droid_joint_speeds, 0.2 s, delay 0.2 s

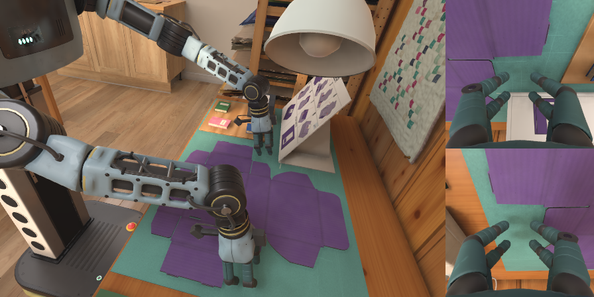R joints 56 11 -48 34 40 -63 -73, 662 -213 741, 28 0 -96, 1 100 0, 32, tips 19 -24 131, 19 24 131, -19 24 131, -19 -24 131. L joints 63 18 -75 35 64 -57 -72, 663 239 739, 29 0 -96, 1 100 0, 32, tips 19 24 131, 19 -24 131, -19 -24 131, -19 23 131. Torso joints 678. Base. Camera 642 -495 1246, -14 79 -59, 97 22 7

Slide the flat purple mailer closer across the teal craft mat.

[0.05, -0.13, 0.01, -0.33, 0.01, 0.22, -0.11, 0.71, 0.000, 0.000, 0.000, 0.000, 0.000, 0.000, 0.000, 0.000, 0.000, 0.000, 0.000, 0.000, -0.02, -0.19, 0.04, -0.37, 0.04, 0.15, -0.18, 0.71, 0.000, 0.000, 0.000, 0.000, 0.000, 0.000, 0.000, 0.000, 0.000, 0.000, 0.000, 0.000, -0.002, 0.000, 0.000, 0.00]
